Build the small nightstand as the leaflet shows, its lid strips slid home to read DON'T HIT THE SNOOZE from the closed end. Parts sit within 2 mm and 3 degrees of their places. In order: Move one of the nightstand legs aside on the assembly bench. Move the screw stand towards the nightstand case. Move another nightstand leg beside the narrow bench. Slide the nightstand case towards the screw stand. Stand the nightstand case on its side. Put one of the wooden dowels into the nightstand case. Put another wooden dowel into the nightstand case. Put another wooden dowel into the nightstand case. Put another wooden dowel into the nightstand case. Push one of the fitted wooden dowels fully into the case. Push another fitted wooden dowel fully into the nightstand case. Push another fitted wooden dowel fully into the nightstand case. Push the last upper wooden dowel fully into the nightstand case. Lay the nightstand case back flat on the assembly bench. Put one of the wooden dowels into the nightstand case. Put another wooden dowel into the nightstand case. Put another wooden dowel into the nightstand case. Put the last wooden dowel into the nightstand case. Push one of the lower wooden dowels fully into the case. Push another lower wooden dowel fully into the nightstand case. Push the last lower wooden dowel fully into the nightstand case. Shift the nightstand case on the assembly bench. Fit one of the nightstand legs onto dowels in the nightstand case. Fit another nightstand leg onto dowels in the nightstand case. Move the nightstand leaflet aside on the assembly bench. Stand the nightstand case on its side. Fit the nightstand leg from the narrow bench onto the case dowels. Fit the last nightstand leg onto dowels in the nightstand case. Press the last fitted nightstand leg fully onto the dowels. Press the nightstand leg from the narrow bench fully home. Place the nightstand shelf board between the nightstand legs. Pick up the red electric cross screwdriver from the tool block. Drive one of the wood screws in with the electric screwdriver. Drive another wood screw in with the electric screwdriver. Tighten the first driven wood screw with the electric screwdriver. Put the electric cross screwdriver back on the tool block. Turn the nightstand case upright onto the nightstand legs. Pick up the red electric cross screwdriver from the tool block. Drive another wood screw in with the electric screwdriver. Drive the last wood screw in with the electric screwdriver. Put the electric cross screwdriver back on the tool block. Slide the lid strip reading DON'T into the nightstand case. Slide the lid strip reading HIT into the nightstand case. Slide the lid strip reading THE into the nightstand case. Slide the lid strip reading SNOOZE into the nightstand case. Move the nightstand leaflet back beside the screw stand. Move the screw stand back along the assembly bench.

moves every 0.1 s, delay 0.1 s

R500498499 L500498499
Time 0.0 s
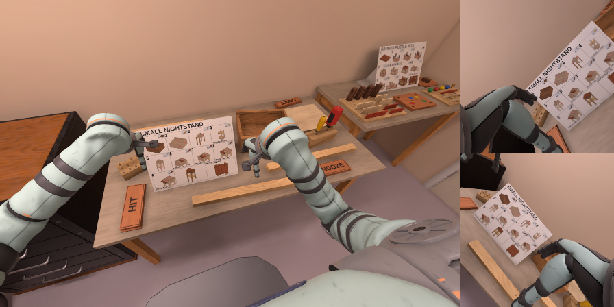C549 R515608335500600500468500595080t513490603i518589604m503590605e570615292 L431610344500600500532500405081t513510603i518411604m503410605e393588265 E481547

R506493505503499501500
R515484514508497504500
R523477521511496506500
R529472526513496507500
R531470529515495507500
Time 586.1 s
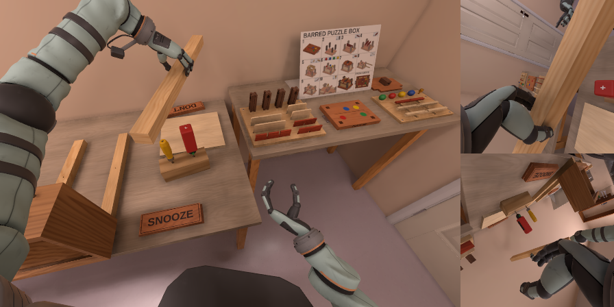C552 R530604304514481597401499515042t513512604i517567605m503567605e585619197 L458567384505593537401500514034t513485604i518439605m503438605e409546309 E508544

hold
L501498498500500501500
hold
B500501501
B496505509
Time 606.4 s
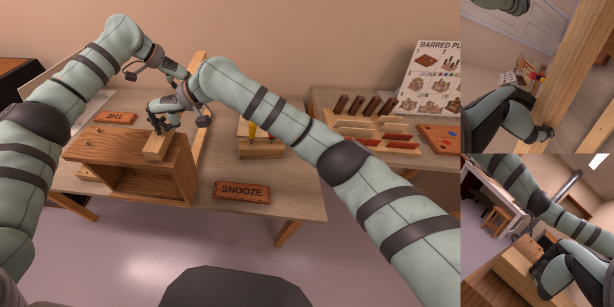C552 R453579331465594495407466512000t517537568i514541605m505537563e549569296 L460584386505593538401499516034t514486605i519439605m504439605e410556309 E508544

Lt500501500i500499500m500499500
Lt500501500i500499500m500498500
L500498499t500501500i500498500m500498500
Lt500501500i500497500m500497500
Lt500505499i500493500m500493500
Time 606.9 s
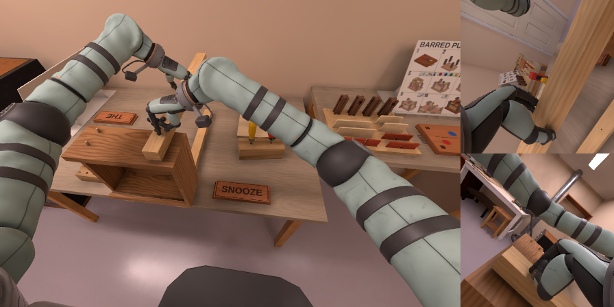C552 R453579331465594495407466512000t517537568i514541605m505537563e549569296 L460583386505593538401499516041t514490605i519437606m504437605e410555309 E508544

Lt499510499i499488500m500488500
Lt499510500i499488500m500487500
R499507499i500500499 Lt499506500m500492500
hold
Ri500499499 Lt500499500
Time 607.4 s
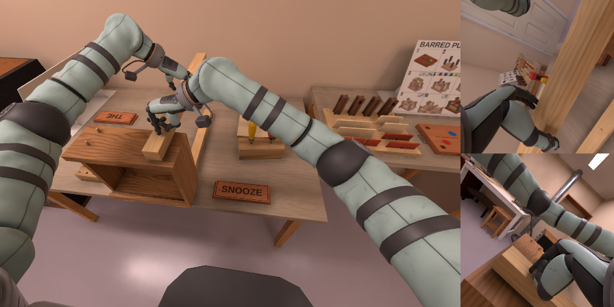C552 R453579331465594495407466512000t517537568i514541605m505537563e549569296 L460583386505593537401499516064t513500605i518423606m504423606e410555309 E508544

hold
hold
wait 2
R500501499i500501499 L500493497
R500486499 L499480492
R500471498i500502500 L499470488
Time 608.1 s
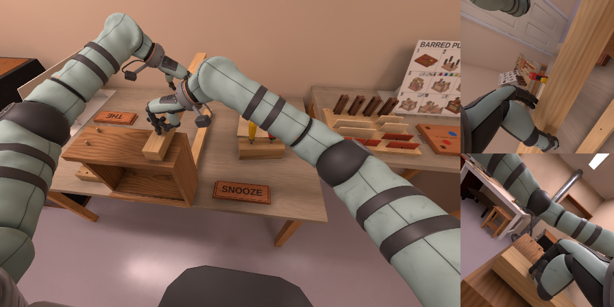C552 R453579331466594495406467512000t517537568i515539604m505537563e549567296 L460582385505593537401499516063t513499605i518423606m504423606e409554308 E508544

R500465497i500501500 L500468486
R501471497 L501474488
R502484498i500501500 L501487493
Ri499502501
R501499500
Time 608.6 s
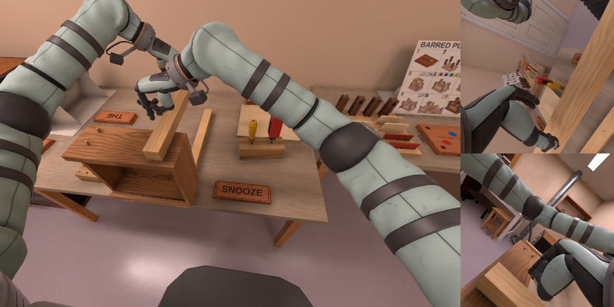C552 R453566331466594495406467512000t517537568i515538604m505537563e548560298 L459570380505593538401498516063t513499605i518423606m504423606e406550307 E508544

Ri500501501
Ri500502501
R501498498i500501500 L501497497
R501493498 L501485498
R501485498 L501469499
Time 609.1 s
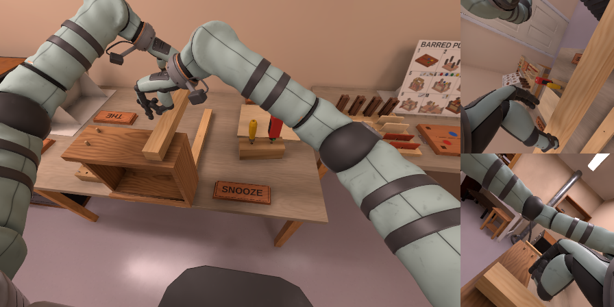C552 R453566331466594495406467512000t517537568i515540605m505537563e548560298 L459570380505593537401499516063t513499605i518423606m504423606e406549307 E508544

R502479499 L501458499
R502474498i500501500 L502451498
R501473498 L502447498
R500475498i500501500 L501448498
R500480498i500501500 L501456498
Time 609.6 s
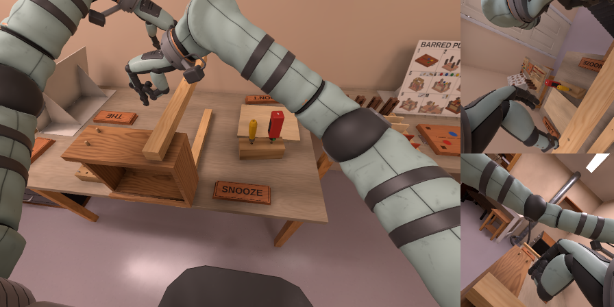C552 R453556331466594495406467512000t517536568i515537604m505537563e547552298 L459548380505593537401499516063t513499605i518423606m504423606e412537309 E508544

R501484498 L501465498
R501490499 L501478499
Ri500501500
R501498498 L501498498
hold
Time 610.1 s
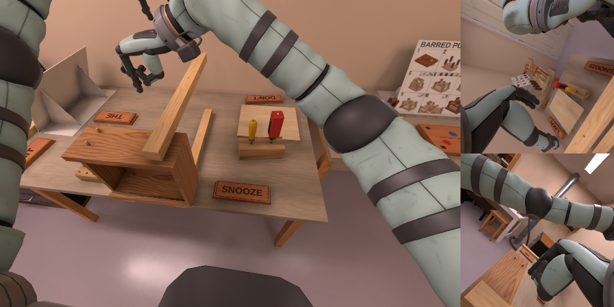C552 R453549331466594495406467512000t517536568i515537603m505537563e546547299 L459533381505593537401499516063t513499605i518423606m504423606e419526309 E508544

hold
B500502500
B501506500
B502510500
B503515500
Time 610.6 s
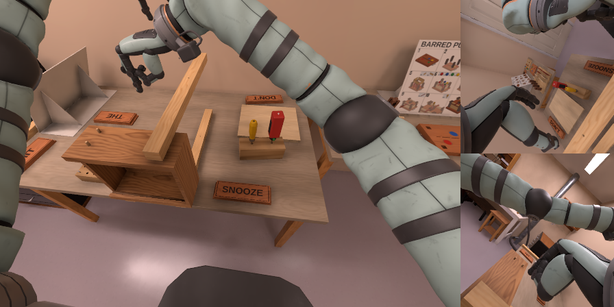C552 R453549330466594495406467512000t517536568i515537603m505537563e545548299 L459533380504593537401498516063t513499605i518423606m504423606e418526310 E508544

B503520500
B504525501
B505530501
B506534500
B506538500
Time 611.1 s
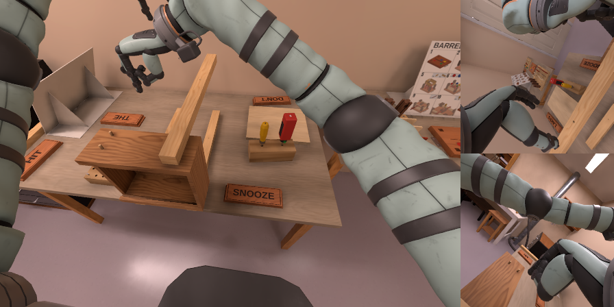C552 R453549330466594495406467512000t517536568i515537603m505537563e545548299 L459533380505593537401498516063t513499605i518423606m504423606e418526310 E508544

B507542501
B507546501
B508549501
B509553501
B509556501
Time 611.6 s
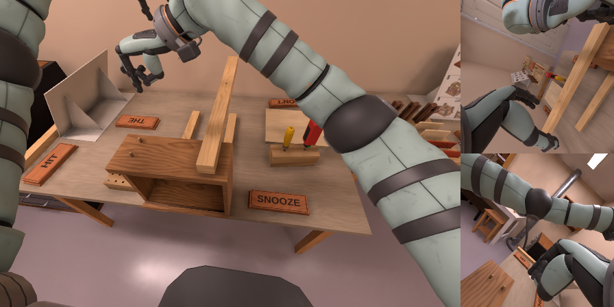C552 R453549330466594495406467512000t517536568i515537603m505537563e545548299 L459533380505593537401499516063t513499605i518423606m504423606e419526309 E508544

B510559501
B510562501
B511565501
B511566501
B511568501
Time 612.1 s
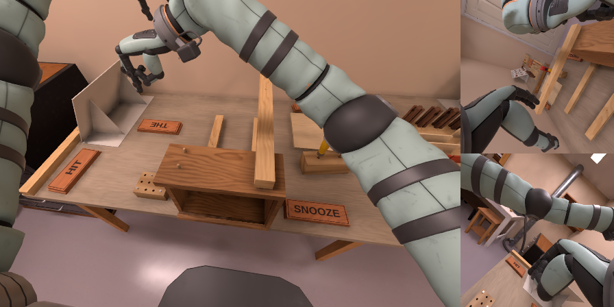C552 R453549330466594495406467512000t517536568i515537603m505537563e545548299 L459533380505593537401499516063t513499605i518423606m504423606e419526309 E508544

B511570501
B512571501
B512572501
B512573501
B512573501
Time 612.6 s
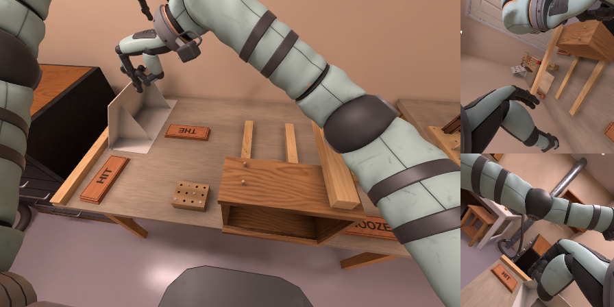C552 R453549330466594495406467512000t517536568i515537603m505537563e546548299 L459533380505593537401499516063t513499605i518423606m504423606e419526309 E508544

B512573501
B512573501
B512572501
B512571501
B511571501
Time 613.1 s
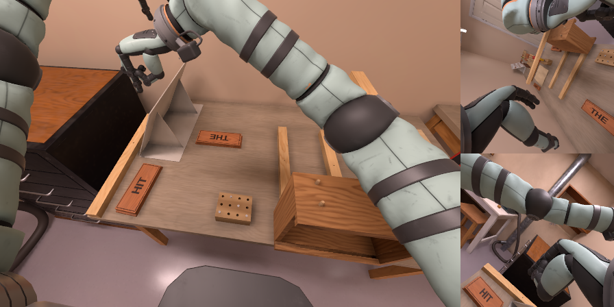C552 R453549330466594495406467512000t517536568i515537603m505537563e542548300 L459533380505593537401499516063t513499605i518423606m504423606e415526311 E508544

B511569501
B511566501
B511564502
B510562501
B509560501
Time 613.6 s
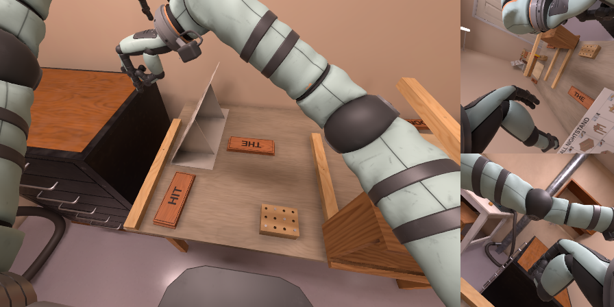C552 R453549330466594495406467512000t517536568i515537603m505537563e547548298 L460533380505593537401499516063t513499605i518423606m504423606e420526309 E508544

B509557501
B509553501
B508549501
B508546501
B507542500
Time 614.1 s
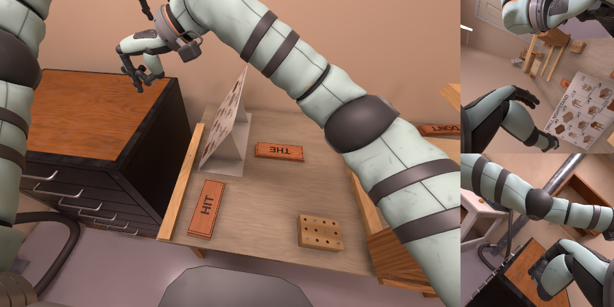C552 R453549330466594495406467512000t517536568i515537603m505537563e545548299 L460533380505593537401499516063t513499605i518423606m504423606e418526310 E508544

B506538500
B506534500
B505530501
B504525501
B503520500
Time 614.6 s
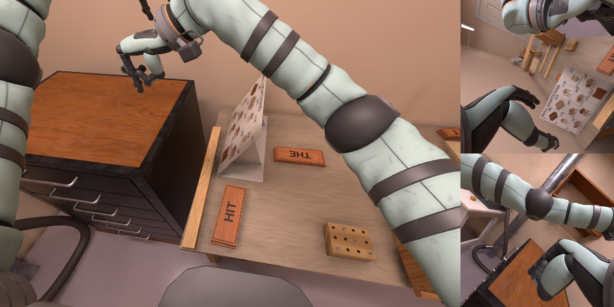C552 R453549330466594495406467512000t517536568i515537603m505537563e547548298 L460533380505593537401499516063t513499605i518423606m504423606e420526309 E508544

B503516500
B502511500
B501506500
hold
hold
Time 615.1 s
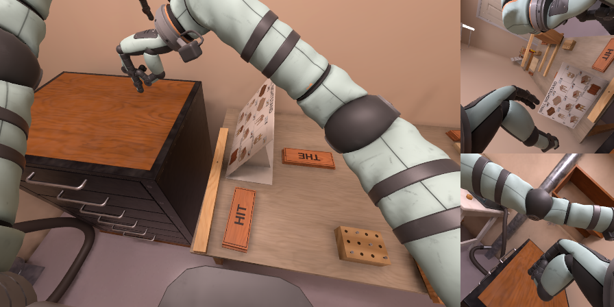C552 R453549330466594495406467512000t517536568i515537603m505537563e547548298 L460533380505593537401499516063t513499605i518423606m504423606e420526309 E508544

Ri499505502
Rt500501504i498510503m500500501
Rt499497519i498523505m499502515
Rt497479534i501536503m498516533
Rt496459530i503541498m498544538
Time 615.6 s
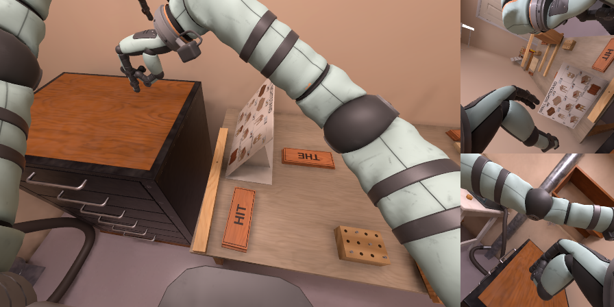C552 R453549330466594495406467512000t517536580i513552607m505536573e546548298 L459533380505593537401499516063t513499605i518423606m504423606e419526309 E508544

Rt497457516i504530496m499546526
Rt499473503
Rt499487498m500518500
hold
hold
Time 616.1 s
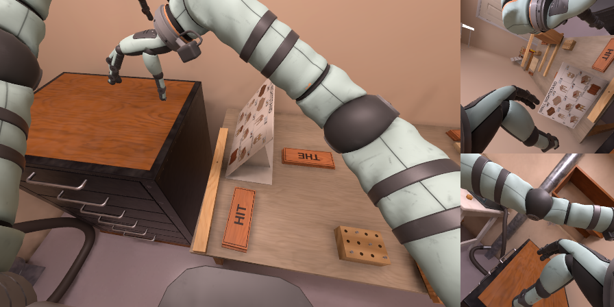C552 R453549330466594495406467512080t513492604i517588604m503585606e546548298 L459533380505593537401499516063t513499605i518423606m504423606e419526309 E508544

Rt500499500m500501500
hold
hold
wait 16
R507509501500501501500t500506501i500497501m500499500
R513521504501502501500t500509501i500493501m500493500
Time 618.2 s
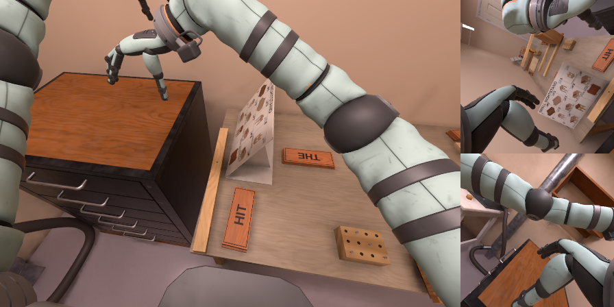C552 R453549330466594495406467512080t513490603i517589604m503589605e547549299 L459533380505593537401499516063t513499605i518423606m504423606e419526309 E508544

R523530505503502499500t500508501m500488500
R532535503506502496500t500506500i500495500m500495500
R532538501508502494500i500496500m500495500
R528541500508501493500t500505500i500498500m500498500
R524543500508501492500t500515501i500491501m500493500
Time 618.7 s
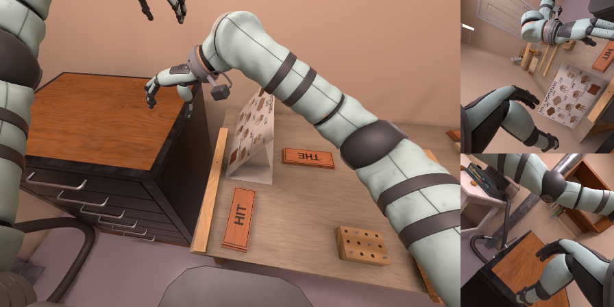C552 R465566333470595504406470513067t513500604i517580605m503580605e559561298 L459533380505593537401499516063t513499605i518423606m504423606e419526309 E508544

R520545500508501492500t500499500i500499500m500499500
R517547501508501493500t500496500
R515548501507501493500
R512548500507501493500
R510548500508501493500
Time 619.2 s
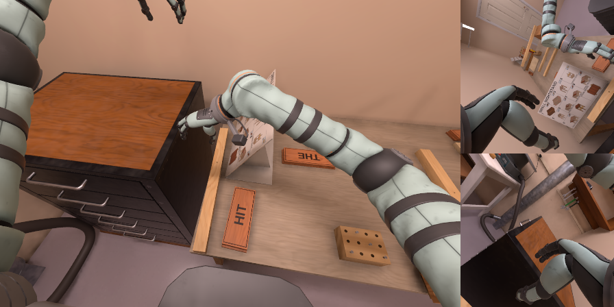C552 R476593334483597519402481511062t513502605i517578606m503578605e568574294 L459533380505593537401499516063t513499605i518423606m504423606e419526309 E508544

R508549501507501493500
R506549501507501493500
R504549501507501494500
R502550500507501494500
R501550500507501494500
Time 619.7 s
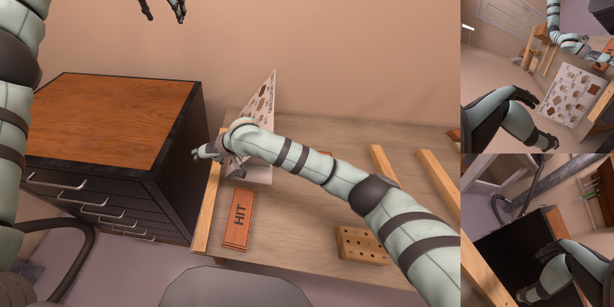C552 R480620336496595532401492511063t513501605i517578606m503578605e569587287 L459533380505593537401499516063t513499605i518423606m504423606e419526309 E508544

R500547500506501494500
R500539501505501495500
R500529500504501497500
R500515499
R501504499501500499500
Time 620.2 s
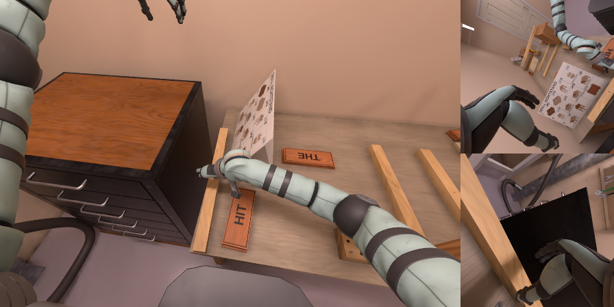C552 R480644337506591541401501512063t513501605i517578606m503578605e564597281 L459533380505593537401499516063t513499605i518423606m504423606e419526309 E508544

hold
hold
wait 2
R500498499
R500498500
hold
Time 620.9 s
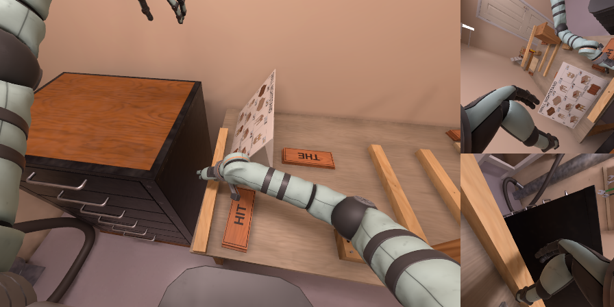C552 R480646337507591542401501512063t513501605i517578606m503578605e563598281 L459533380505593537401499516063t513499605i518423606m504423606e419526309 E508544

hold
hold
R500498499
R499498499
R498499499
hold
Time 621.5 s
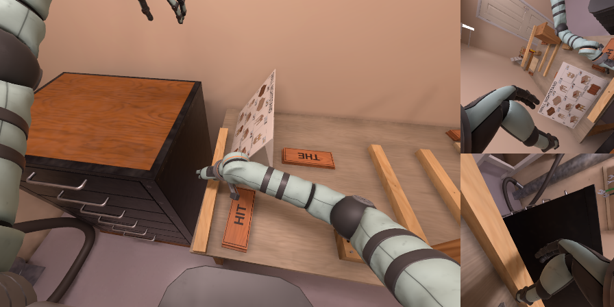C552 R479646338507591542401501512063t513501605i517578606m503578605e562597281 L459533380505593537401499516063t513499605i518423606m504423606e419526309 E508544

R500498498
hold
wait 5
R501510505
R502521510
R503522510
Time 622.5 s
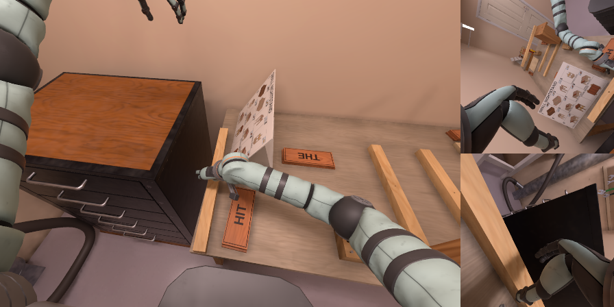C552 R479648339506591542401501512063t513501605i517578606m503578605e561598281 L459533380505593537401499516063t513499605i518423606m504423606e419526309 E508544

R502518508
R502513506
R502509503
R502504501
hold
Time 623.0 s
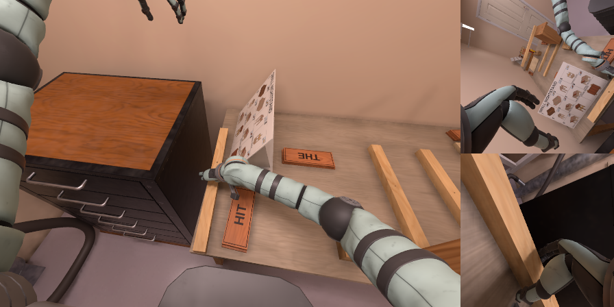C552 R480658343506591542401501512063t513501605i517578606m503578605e557598281 L459533380505593537401499516063t513499605i518423606m504423606e419526309 E508544

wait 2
Rt500504500i500496500m500495500
hold
Ri500496500m500495500
Rt500503500i500496500m500495500
Rt500503500i500496500m500495500
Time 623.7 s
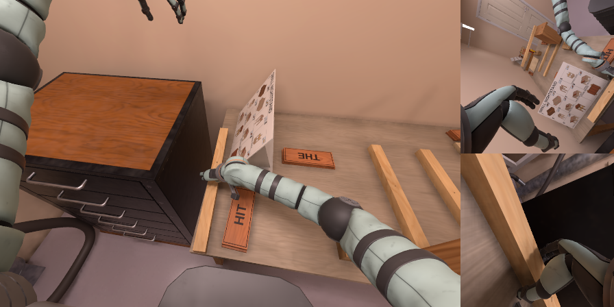C552 R480658344507591542401501512056t513505605i517574606m503573605e557598281 L459533380505593537401499516063t513499605i518423606m504423606e419526309 E508544

Rt500503500i500496500m500495500
Rt500503500i500496500m500495500
Rt500504500i500495500m500495500
Ri500495500m500495500
Rt500504500i500495500m500495500
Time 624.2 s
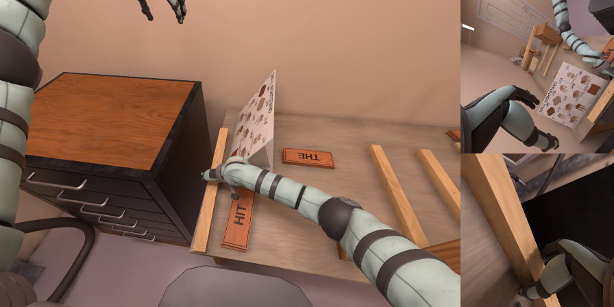C552 R480658344507591542401501512045t513509605i517568606m503565605e557598281 L459533380505593537401499516063t513499605i518423606m504423606e419526309 E508544

Rt500504500i500495500m500500499
Rt500504500i501494500m500501500
Rt500500499i500499500m500499500
Rt500512498i500492498m500494499
Rt502525494i499484496m500490498
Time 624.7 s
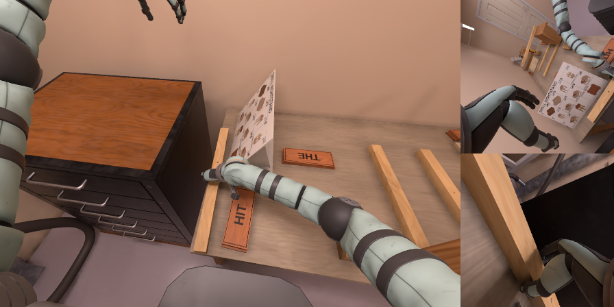C552 R480658344507591542401501512038t513512605i518562606m503564605e557598281 L459533380505593537401499516063t513499605i518423606m504423606e419526309 E508544

Rt503534489i499478493m500488496
hold
Rt503534489i500478493m501488496
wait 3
R500487498
R500475498
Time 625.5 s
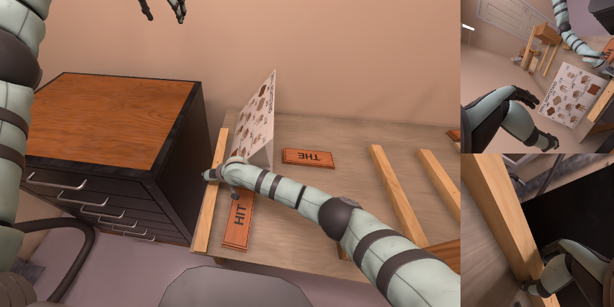C552 R480658344507591542401501512033t513515604i518561605m504561605e557598281 L459533380505593537401499516063t513499605i518423606m504423606e419526309 E508544

R500471499
R500473498
R500482498
hold
hold
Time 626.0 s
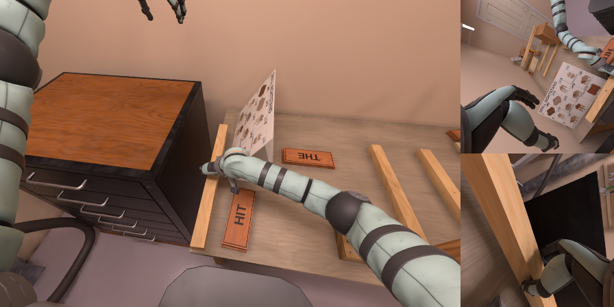C552 R480647343507591542401502512033t513515604i518561605m504561605e560595283 L459533380505593537401499516063t513499605i518423606m504423606e419526309 E508544

hold
hold
hold
hold
hold
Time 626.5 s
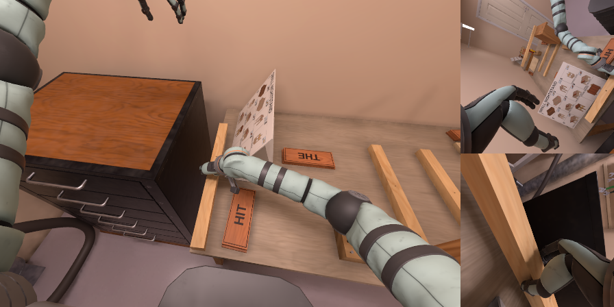C552 R480647343507591542401501512033t513515604i518561605m504561605e560595283 L459533380505593537401499516063t513499605i518423606m504423606e419526309 E508544

hold
R508483499
R516468500
R522458501
R525453501
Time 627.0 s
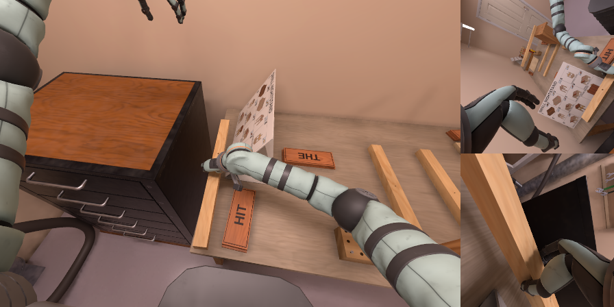C552 R483641343507591542401501512033t513515604i518561605m504561605e565593284 L459533380505593537401499516063t513499605i518423606m504423606e419526309 E508544

R526452501501500500500
R526452501
R527452501500501500500
R529453501500501499500
R530454501e523478502
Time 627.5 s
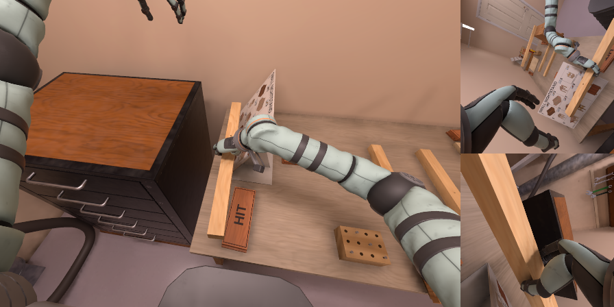C552 R498614345507590543401501513033t513515604i518561605m504561605e582579288 L459533380505593537401499516063t513499605i518423606m504423606e419526309 E508544

R531454502e523478500
R532455502501501500500e523475499
R533456502
R535457501501500499500
R536459501501500499500
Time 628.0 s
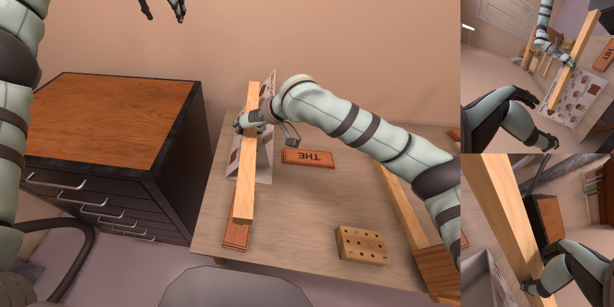C552 R515591346507590543401501514033t513515604i518561605m504561605e595566286 L459533380505593537401499516063t513499605i518423606m504423606e419526309 E508544

R538461502501501499500
R540463503
R542466502
R544468502501501499500
R546472503
